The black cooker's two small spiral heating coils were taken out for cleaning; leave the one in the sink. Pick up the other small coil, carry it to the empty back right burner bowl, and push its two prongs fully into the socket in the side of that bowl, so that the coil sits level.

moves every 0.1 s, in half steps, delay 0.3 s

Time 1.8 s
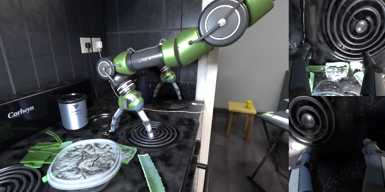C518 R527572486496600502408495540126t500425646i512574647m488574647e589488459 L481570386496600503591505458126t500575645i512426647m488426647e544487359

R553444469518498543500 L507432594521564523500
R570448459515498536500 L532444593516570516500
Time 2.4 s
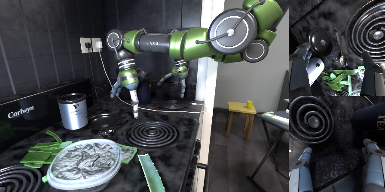C518 R534560482459590517417456535126t500425646i512574647m488574647e619508446 L476552409481593530557535426126t500575645i512426647m488426647e551492361

R590486450501498506500 L564450577503574510500
R592490450501496504500 L566448576501574510500
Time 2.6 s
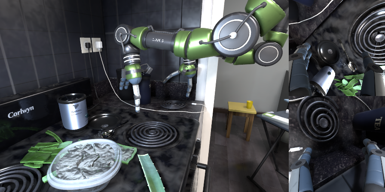C518 R542557477454587519420450533126t500425646i512574647m488574647e630512441 L481548417485592537538540416126t500575645i512426647m488426647e555493363

R591488452 L567448574498574512500
R591488454502496502500 L567446574498574512500
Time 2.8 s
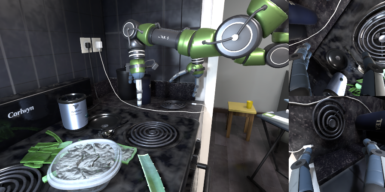C518 R549556473452585519421448532126t500425646i512574647m488574647e640513437 L487544425491591541516542410126t500575645i512426647m488426647e558494365

R591488456500496500500 L567444572496574514500
R593492456 L567442570494574513500
